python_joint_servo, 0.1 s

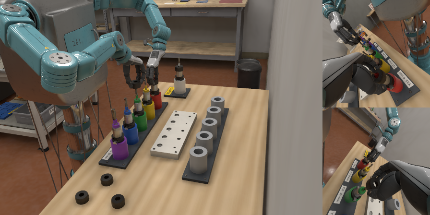R joints 71 32 -88 125 54 -58 26, 322 5 227, 0 0 -100, 34 94 0, 33, tips 15 22 124, 24 70 125, 7 71 125. L joints 76 65 -105 116 101 -40 -53, 324 207 153, -1 2 -100, -1 100 2, 48, tips 15 -15 124, 24 -78 125, 6 -78 125. Torso joints 476. Base. Camera 805 -1008 702, -31 83 -47, 95 32 -6
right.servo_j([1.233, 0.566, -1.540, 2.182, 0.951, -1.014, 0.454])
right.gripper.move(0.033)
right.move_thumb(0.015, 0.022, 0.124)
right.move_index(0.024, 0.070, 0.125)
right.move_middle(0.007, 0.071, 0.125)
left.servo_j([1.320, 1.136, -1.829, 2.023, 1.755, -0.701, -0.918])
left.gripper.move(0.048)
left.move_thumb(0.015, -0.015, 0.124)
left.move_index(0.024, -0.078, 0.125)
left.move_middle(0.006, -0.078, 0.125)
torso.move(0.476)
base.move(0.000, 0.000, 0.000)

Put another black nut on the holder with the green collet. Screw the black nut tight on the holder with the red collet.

right.servo_j([1.234, 0.565, -1.540, 2.183, 0.951, -1.015, 0.455])
right.gripper.move(0.018)
right.move_thumb(0.017, 0.051, 0.115)
right.move_index(0.022, 0.057, 0.122)
right.move_middle(0.006, 0.055, 0.120)
left.servo_j([1.301, 1.205, -1.859, 2.148, 1.366, -0.552, -0.351])
left.move_middle(0.007, -0.078, 0.125)
